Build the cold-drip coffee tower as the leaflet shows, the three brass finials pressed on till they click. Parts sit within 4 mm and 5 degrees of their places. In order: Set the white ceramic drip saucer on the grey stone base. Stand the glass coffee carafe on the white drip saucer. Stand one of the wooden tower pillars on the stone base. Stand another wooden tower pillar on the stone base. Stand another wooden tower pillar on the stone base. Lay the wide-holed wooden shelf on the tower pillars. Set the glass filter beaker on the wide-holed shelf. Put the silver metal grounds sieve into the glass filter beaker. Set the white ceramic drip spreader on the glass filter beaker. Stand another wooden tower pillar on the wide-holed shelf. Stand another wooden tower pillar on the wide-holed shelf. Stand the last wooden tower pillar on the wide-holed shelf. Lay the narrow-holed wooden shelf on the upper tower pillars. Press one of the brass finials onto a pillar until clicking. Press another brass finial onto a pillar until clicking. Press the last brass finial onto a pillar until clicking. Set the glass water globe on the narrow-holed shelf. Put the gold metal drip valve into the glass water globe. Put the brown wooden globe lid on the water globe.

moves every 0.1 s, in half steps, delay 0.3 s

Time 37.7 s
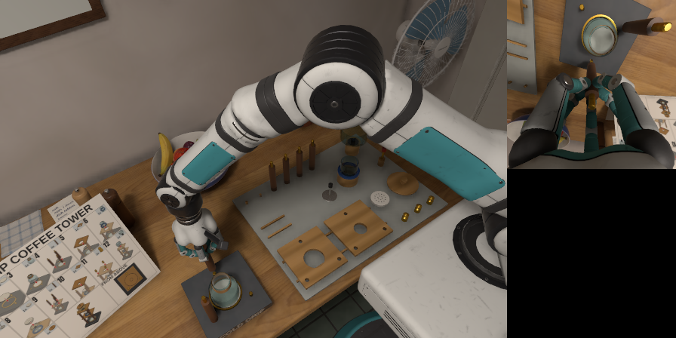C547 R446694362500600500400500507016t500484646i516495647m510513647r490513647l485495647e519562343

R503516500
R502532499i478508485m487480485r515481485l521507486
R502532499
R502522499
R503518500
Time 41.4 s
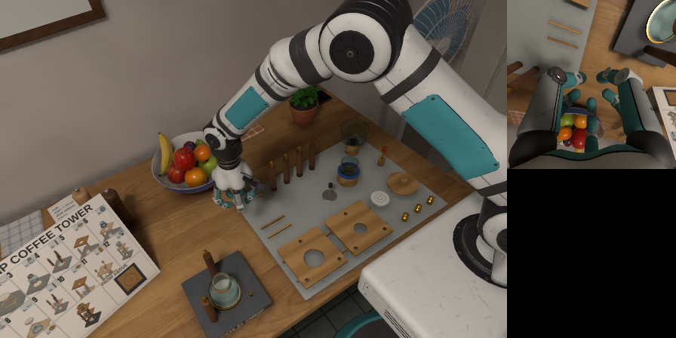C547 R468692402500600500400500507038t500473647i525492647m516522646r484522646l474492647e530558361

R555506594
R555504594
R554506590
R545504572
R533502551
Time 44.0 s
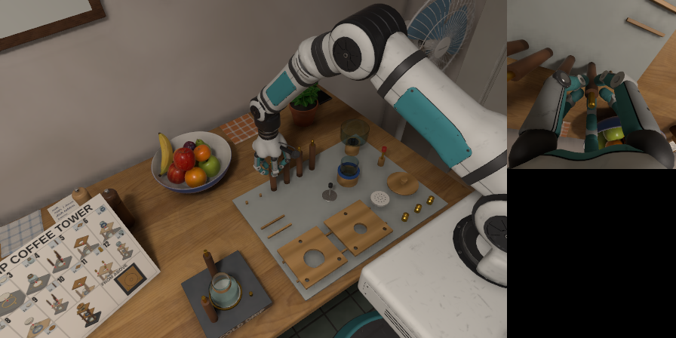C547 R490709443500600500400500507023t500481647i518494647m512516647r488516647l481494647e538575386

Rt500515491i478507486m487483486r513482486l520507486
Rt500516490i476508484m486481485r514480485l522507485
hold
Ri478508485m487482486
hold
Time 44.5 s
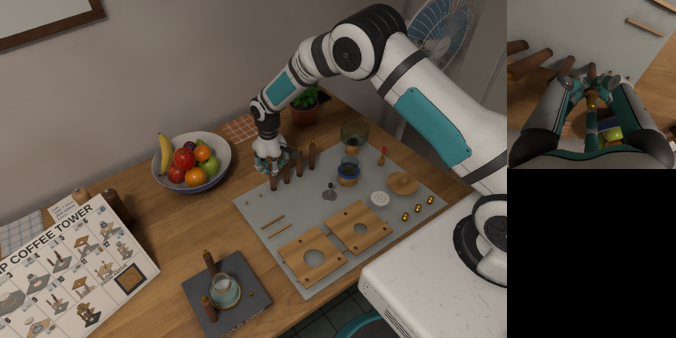C547 R490709443500600500400500507017t500485647i515495647m510513646r490514647l484495647e538575386

hold
R503478497
R501458492
R495450465
R490456433
R484468410
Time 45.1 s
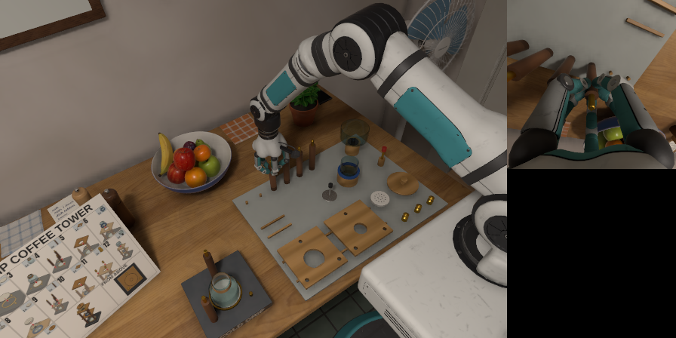C547 R490707442500600500400500507016t500485646i514495647m510513646r490514647l485495646e538574386

R483484398
R482492391
R482492391
R482492394
R482492394
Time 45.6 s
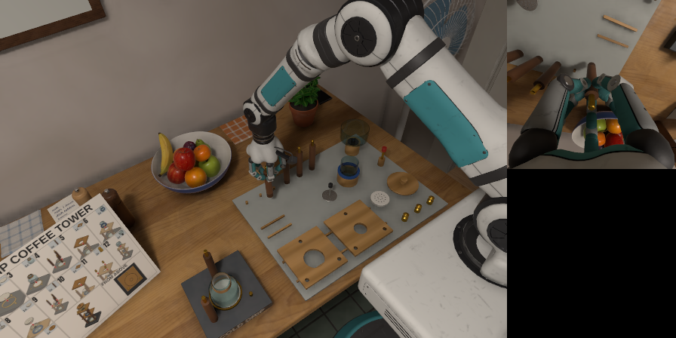C547 R487698424500600501400500507016t500485646i514495647m510513646r490514647l485495646e538562375

R483490393r514480485l521508486
R482490391
R481492393
R482492394
R482492394
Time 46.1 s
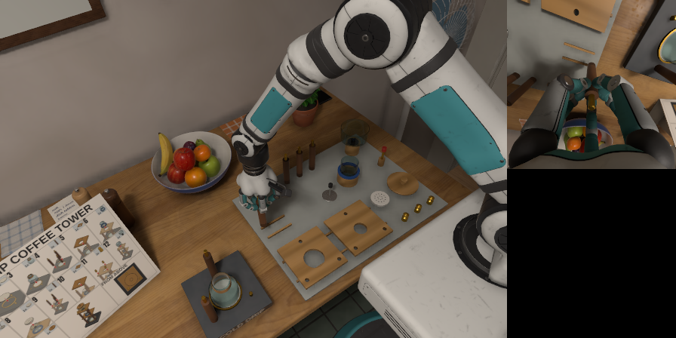C547 R481696392500600501400500507016t500485646i514495647m510513646r490514647l485495646e534552357

R483492393
R483492393
R483492398
R486492419
R492494442
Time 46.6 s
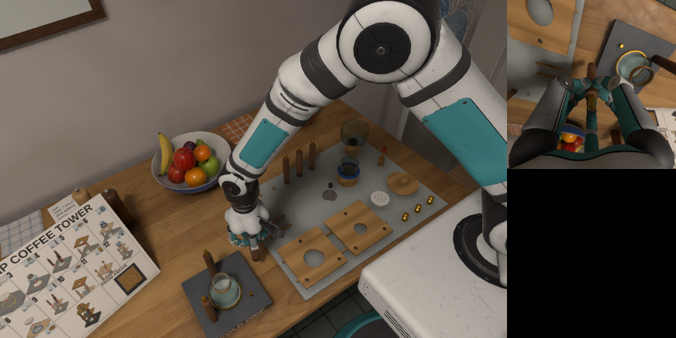C547 R475695363500600501400500507016t500485646i514495647m510513646r490514647l485495646e532549342

R497496471
hold
hold
hold
R502516499
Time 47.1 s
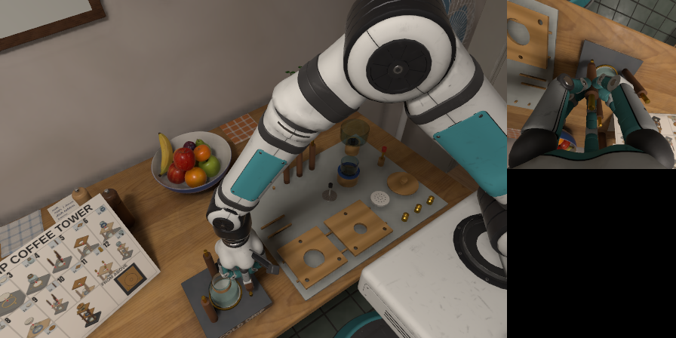C547 R472694347500600501400500507016t500485646i514495647m510513646r490514647l485495646e531548336

R500532497
R500534497
R503524500
R503518500
R504518499
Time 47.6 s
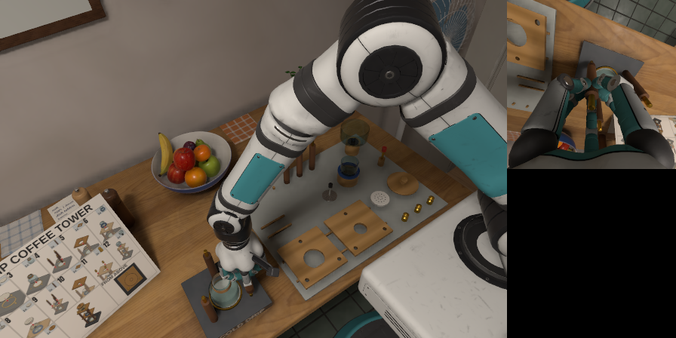C547 R472698347500600500400500507016t500485646i514495647m510513646r490514647l485495646e528551336

R504518499
R502516499
R502510499
hold
hold
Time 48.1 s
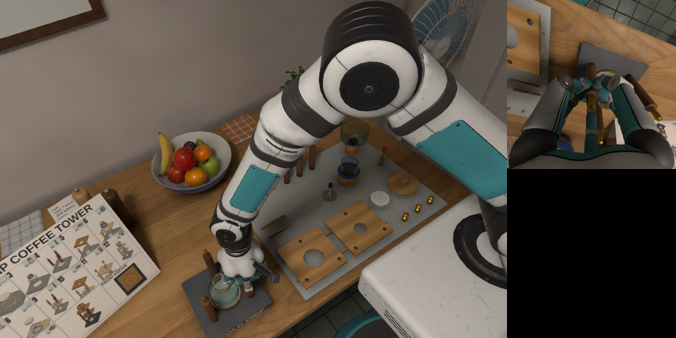C547 R472704347500600500400500507016t500485646i514495647m510513646r490514647l485495646e525555337

hold
Rt500507496i488504494m493491494r508489493l511505494
Rt500499500i499500500m500499500r500499500l501500500
Ri501500500m500501500r500501500l499500500
R503504500m500501500r500501500
Rt500500499i500500499m500501499r500500499l500500499
Rt500499499i501500499r499500499l499500499
Rt500495499i505499499m503504499r497503499l496499499
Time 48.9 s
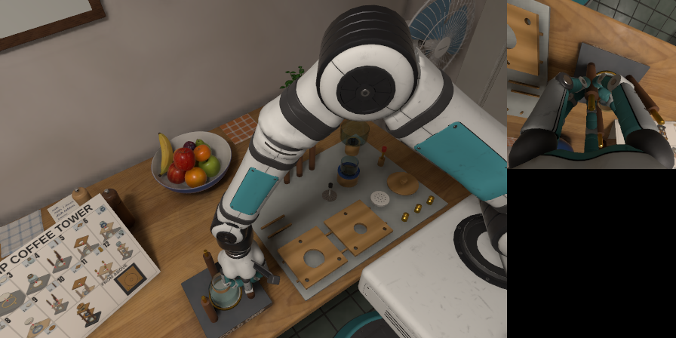C547 R472705347500600500400500507020t500483646i516495647m511515647r489516647l483494647e524555337

Rt500493501i507498500m504505500r497504500l494498500
Rt500495501i505498500m503504500r498503500l496499500
Rt500498501m501501501
R503490500r500499500
R503480500r500499500
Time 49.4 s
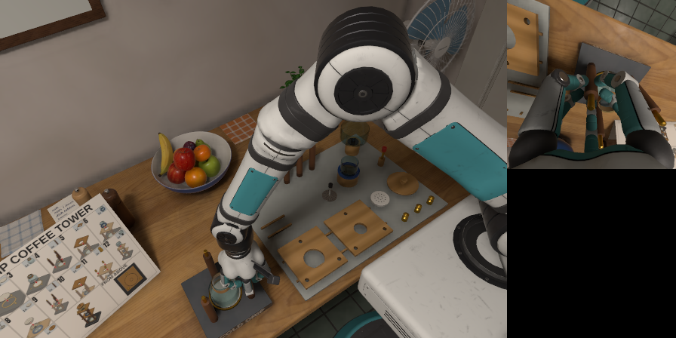C547 R472705347500600500400500507029t500478646i521493646m514519646r486519646l479493646e524555337

R503466500
R502456499
R507446502t500496500i504499500m502503500r498503500l497499500
R513436507500502500500t500493500i507498500m504506500r496506500l493498500
R525442516500508500500t500490500i510497500m506508500r494509500l490497500
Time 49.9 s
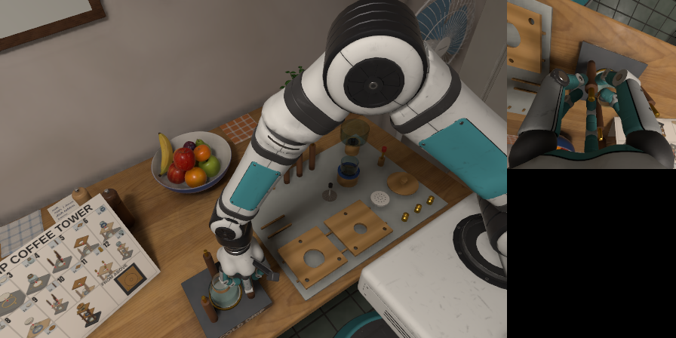C547 R472700347500600500400500507030t500477647i522493646m514519647r486518646l478493646e526553337

R540464524500516500500t500489500i511497500m507509500r493510500l489496500
R548484531499522498500t500489500i511496500m507509500r493510500l489496500
R549494532499526498500t500489500i511496500m507510500r493510500l489496501
R548500531502526499500t500489500i511496500m507510500r493509500l489496500
R548500531502526499500t500489500i511497500m507510500r493509500l489496500
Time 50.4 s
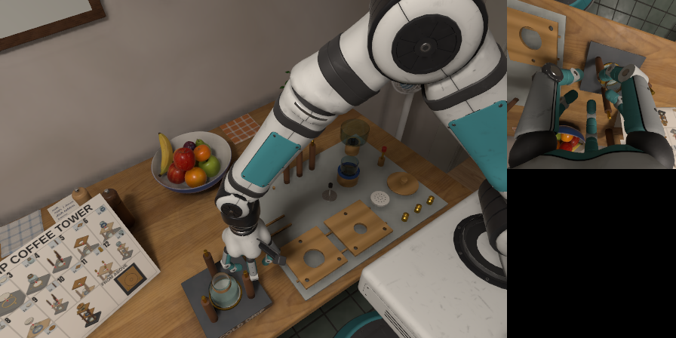C547 R478688351500600500401500515053t500465647i533489646m520528647r480528646l467490646e537543337

R545502531500526500500t500489500i511497500m507510500r493509500l489496500
R545508531500526500500t500489500i511496500m507510500r493510500l488496500
R544514529500526500500t500489500i512496500m507510500r493510500l488496500
R541520526500526500500t500489500i512496500m507509500r493510500l488496500
R539528523500526500500t500489500i512496500m507509500r493510500l489497500
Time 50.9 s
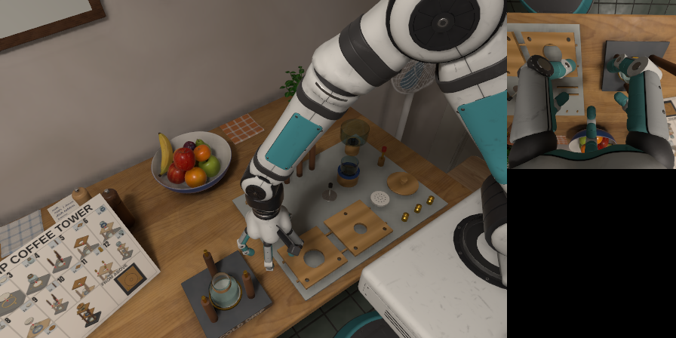C547 R491688360500600500408500539088t500447647i549484646m531542647r469542647l451484646e543540341

R536534522502526499500t500489500i511497500m507509500r493510500l489497500
R536536522502526499500t500489500i511497500m507510500r493509500l489497500
R534536524501526502500t500488500i511497500m507510500r494509500l489496500
R536536522501526502500t500489500i511496500m507509500r494509500l489496500
R536536522500526500500t500490500i511496500m506509500r494509500l489496500
